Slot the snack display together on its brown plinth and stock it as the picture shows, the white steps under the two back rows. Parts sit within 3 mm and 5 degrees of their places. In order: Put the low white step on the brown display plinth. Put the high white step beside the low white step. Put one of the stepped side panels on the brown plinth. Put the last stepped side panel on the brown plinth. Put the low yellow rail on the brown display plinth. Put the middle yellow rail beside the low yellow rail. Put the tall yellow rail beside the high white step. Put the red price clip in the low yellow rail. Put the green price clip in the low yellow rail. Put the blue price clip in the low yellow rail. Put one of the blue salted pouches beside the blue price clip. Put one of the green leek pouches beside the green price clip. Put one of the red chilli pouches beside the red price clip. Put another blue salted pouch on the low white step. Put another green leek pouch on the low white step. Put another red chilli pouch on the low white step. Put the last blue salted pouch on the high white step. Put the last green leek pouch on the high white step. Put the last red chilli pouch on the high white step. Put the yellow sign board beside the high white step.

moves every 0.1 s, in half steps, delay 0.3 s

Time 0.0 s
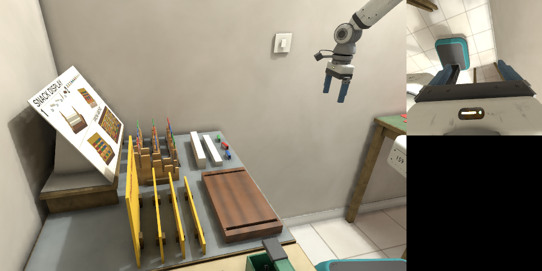C527 R629576489500600499498501600110e666455432

hold
R491500491
R478500477500502500494
R460502457500504500500
R443504436500506500496
R434504421500508500500
R434502412500510500496
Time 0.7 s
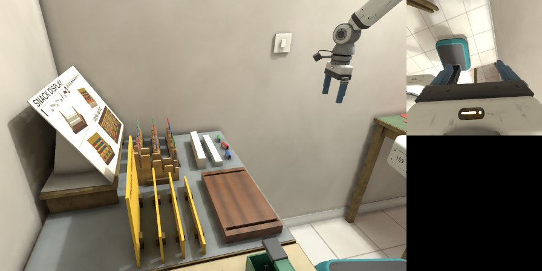C527 R625576485500600499500501600104e665455430

R439502405499510503500
R442502401499508503495
R447504397498508501500
R450504395498510501496
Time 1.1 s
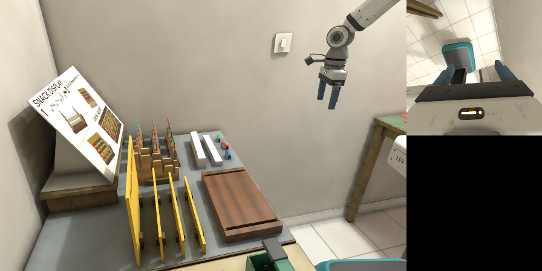C527 R612577467501600500506500600096e662454424

R457504394498510501500
R462502392498510501495
R466502390498510501500
R470504390498510501495
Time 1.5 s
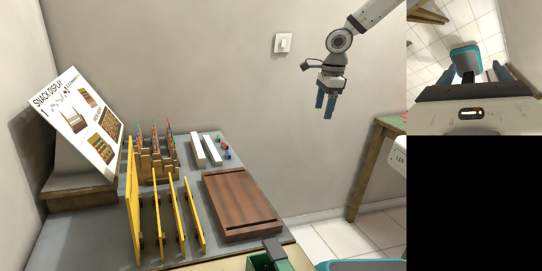C527 R602578446501600500513500599087e660453417

R475504388498508501500
R479504386498508501496
R484504386498510501500
R486504387498510501495
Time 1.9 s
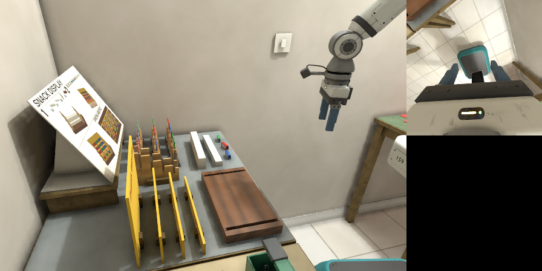C527 R596578424501600500519499598077e659453411

R493504386498510501500
R496502385498510501496
R501502385498508501500
R505504385498508501495
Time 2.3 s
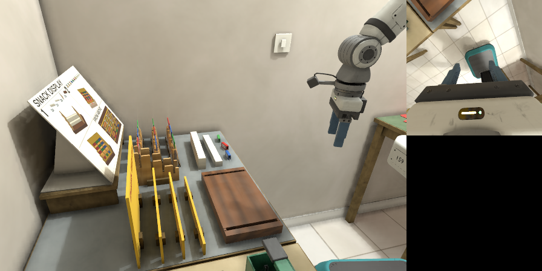C527 R593579400500600501526499597068e657454405

R512504386497508499500
R518504385497510499496
R524502387498510501500
R529504389498508501497
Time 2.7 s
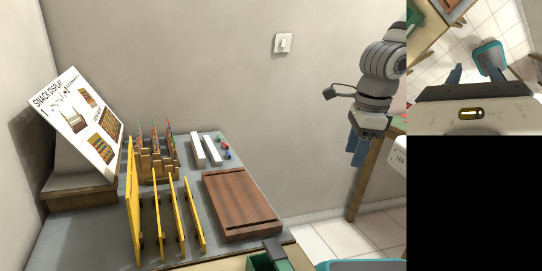C527 R594580377500600501532499595059e655454397

R532502394497508499500
R535502401497508499500
R533502420497506499500
R528502442498504501500
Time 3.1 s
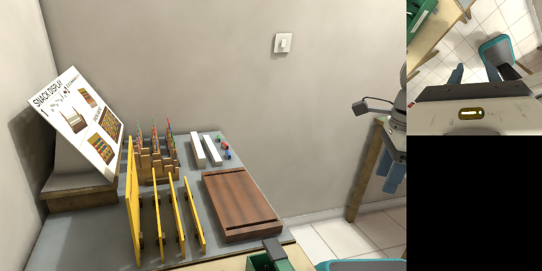C527 R600581354500600501538499592052e654456389

R516500468
R505500487499502498503
R501500497
R500500500
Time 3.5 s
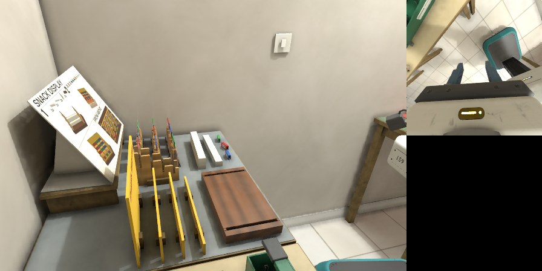C527 R605581342500600501541500591052e655457384

R500500500498500501495
hold
hold
hold
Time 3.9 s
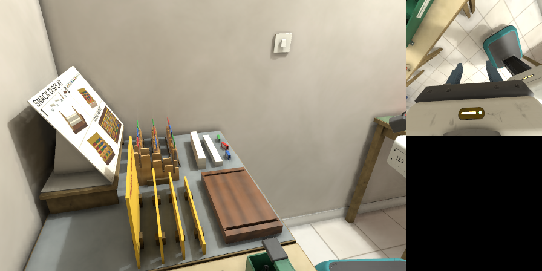C527 R605581341500600500542500591055e655457384

hold
B502500497
B506500490
B513500478
R498500501 B519499463
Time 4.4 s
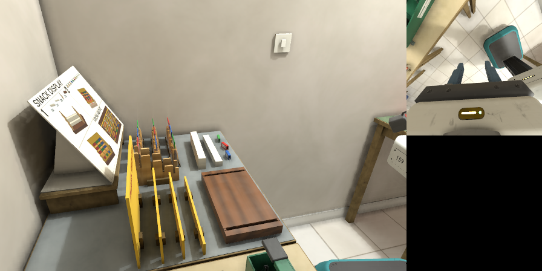C527 R605581341500600500542500591050e655457384

R496500502 B525499449
B531498435
R499500503 B537497423
B541497413
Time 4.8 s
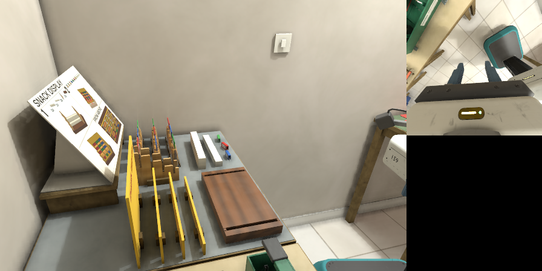C527 R596581346500600500546500589050e646457386

B543496403
B547493394
R498500505 B551491391
B550493392
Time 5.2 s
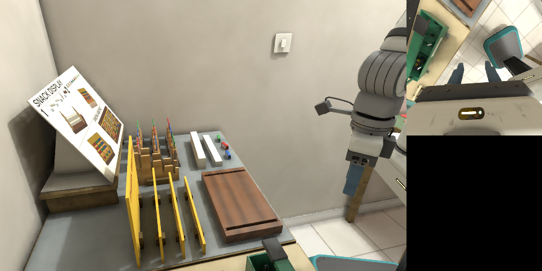C527 R572581363500600500559500581050e627457396

B551491390
B554485405
B551488412
B545491418
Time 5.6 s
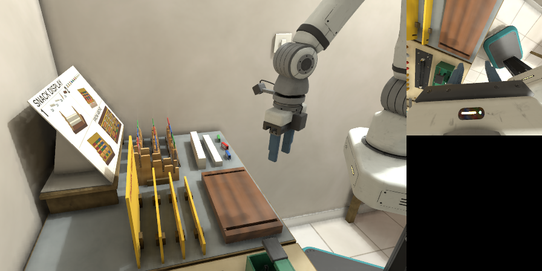C527 R544581396500600500578500562050e605457415

B545485438
R502500508500500500500 B541482445
B533484443
B528481452
